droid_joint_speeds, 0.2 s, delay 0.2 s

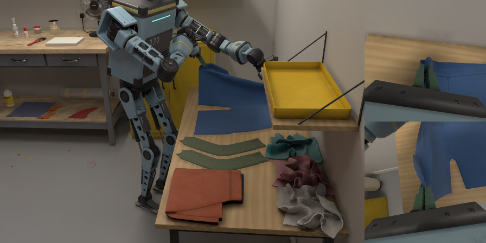R joints 67 0 -77 119 32 -107 69, 323 104 1006, 44 24 -86, 47 -88 0, 3. L joints 67 12 -45 49 17 -64 46, 709 237 895, 56 17 -81, 30 -95 0, 7. Torso joints 505. Base. Camera 1391 -1768 1717, -49 75 -45, 84 54 -4

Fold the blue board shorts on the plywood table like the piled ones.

[0.00, -0.02, -0.01, -0.01, -0.01, -0.01, 0.01, 1.00, -0.02, 0.03, 0.01, 0.05, 0.00, -0.02, 0.00, 0.94, 0.000, 0.026, -0.059, 0.04]
